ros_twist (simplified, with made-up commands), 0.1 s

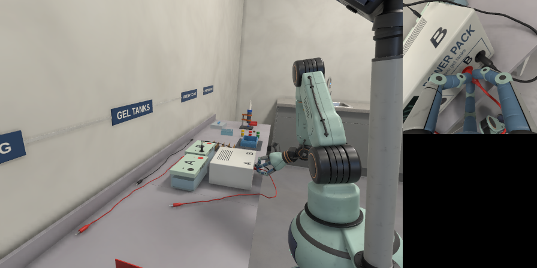R 193 -362 52, 79 -22 -57, -61 -21 -76, 4, tips 0 -4 139, 12 6 143, -11 7 143. Base. Camera 163 737 542, 29 -91 -29, -95 -31 3

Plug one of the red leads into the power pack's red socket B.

twist: {linear: {x: -0.067, y: 0.000, z: 0.000}, angular: {x: 0.00, y: 0.00, z: 0.00}}
gripper: {position: 0.000}
thumb: {thumb_x: 0.000, thumb_y: 0.012, thumb_z: -0.011}
index: {index_x: 0.015, index_y: -0.014, index_z: 0.009}
middle: {middle_x: -0.017, middle_y: -0.017, middle_z: 0.012}
cmd_vel: {linear: {x: 0.000, y: 0.000}, angular: {z: 0.00}}
